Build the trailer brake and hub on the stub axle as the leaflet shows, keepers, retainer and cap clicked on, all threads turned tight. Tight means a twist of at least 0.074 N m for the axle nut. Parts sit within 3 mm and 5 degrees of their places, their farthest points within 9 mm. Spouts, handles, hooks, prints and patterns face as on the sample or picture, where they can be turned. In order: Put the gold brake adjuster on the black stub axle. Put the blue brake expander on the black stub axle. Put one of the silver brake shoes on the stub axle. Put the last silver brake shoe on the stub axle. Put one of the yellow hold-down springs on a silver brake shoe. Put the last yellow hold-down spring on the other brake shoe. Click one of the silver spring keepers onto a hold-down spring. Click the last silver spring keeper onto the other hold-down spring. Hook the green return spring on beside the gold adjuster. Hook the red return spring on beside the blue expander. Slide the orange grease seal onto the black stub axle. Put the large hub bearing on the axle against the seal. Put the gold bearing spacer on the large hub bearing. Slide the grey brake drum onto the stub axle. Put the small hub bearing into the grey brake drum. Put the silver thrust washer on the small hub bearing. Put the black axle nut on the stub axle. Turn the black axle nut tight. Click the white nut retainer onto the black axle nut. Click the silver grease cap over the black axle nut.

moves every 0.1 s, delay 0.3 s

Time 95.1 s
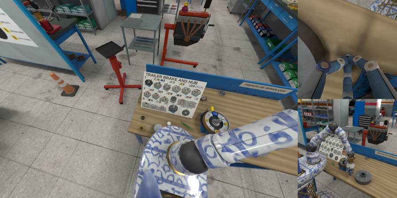C559 R647684276500600500411500546000t500494647i507504647m493504648e605553271 E514559

R501459500
R501465500
R500480500
R500493500
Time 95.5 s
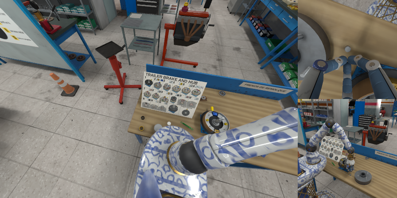C559 R647671277500600500411500546002t500491646i508504646m492504647e597545269 E514559

hold
hold
Rm500501500
Rt500490504i509506504m491506504
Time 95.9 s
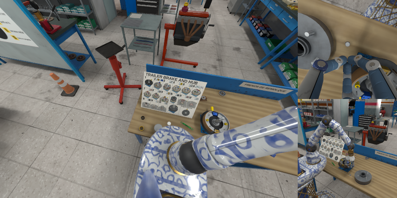C559 R647662276500600500411500546003t500490647i508504646m492504647e592540268 E514559

Rt500466507i530517507m471517507
Rt500444504i550529504m450529504
Rt500444498i554531497m447531497
Rt500458493i539523493m461523493
Rt500476493m479512493
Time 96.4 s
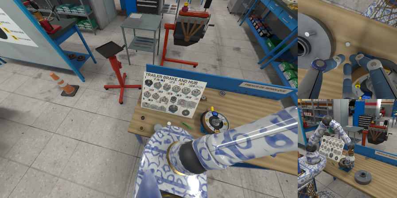C559 R647662276500600500411500546023t500480650i516509650m483510650e592540268 E514559

Rt500489497
Rt500495499
Rt500499500
R500501500500501500500t500508500i497498500m503498500
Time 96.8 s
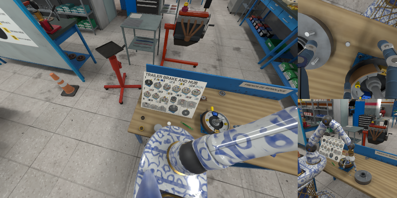C559 R647662276500600500411500546141t500421648i568539648m432539648e592540268 E514559

R500508500500506500500t500514500i492495500m508495500
R500515500500511500500i490494500m510494500e507507509
R500518500500514500500t500510500i490494500m510494500
R500518500500515499500t500506500i490494500m510494500
